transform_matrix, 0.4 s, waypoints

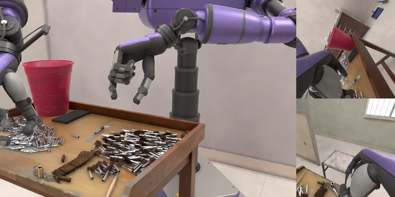R 733 -749 88, 32 38 -87, 77 -63 1, 25, tips 29 46 196, 29 118 198, 11 76 130, -17 70 115, -37 68 104. L 460 -425 116, 37 -33 -87, 53 84 -10, 36, tips 26 -38 218, 27 -124 219, 11 -77 130, -17 -71 116, -37 -69 104. Camera 1466 -625 367, -93 26 -25, 27 96 0
right matrix: 0.546 0.773 0.323 0.733 0.675 -0.634 0.376 -0.749 0.496 0.013 -0.868 0.088; gripper: 0.025; thumb: 0.029 0.046 0.196; index: 0.029 0.118 0.198; middle: 0.011 0.076 0.130; ring: -0.017 0.070 0.115; little: -0.037 0.068 0.104
left matrix: -0.761 0.531 0.373 0.460 0.423 0.842 -0.335 -0.425 -0.492 -0.097 -0.865 0.116; gripper: 0.036; thumb: 0.026 -0.038 0.218; index: 0.027 -0.124 0.219; middle: 0.011 -0.077 0.130; ring: -0.017 -0.071 0.116; little: -0.037 -0.069 0.104

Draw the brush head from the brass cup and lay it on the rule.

right matrix: 0.549 0.777 0.309 0.728 0.678 -0.630 0.378 -0.757 0.488 0.002 -0.873 0.096; ring: -0.017 0.071 0.115; little: -0.037 0.068 0.103
left matrix: -0.761 0.531 0.374 0.460 0.422 0.842 -0.336 -0.425 -0.493 -0.098 -0.864 0.116; thumb: 0.027 -0.038 0.217; index: 0.026 -0.125 0.219; little: -0.037 -0.068 0.105
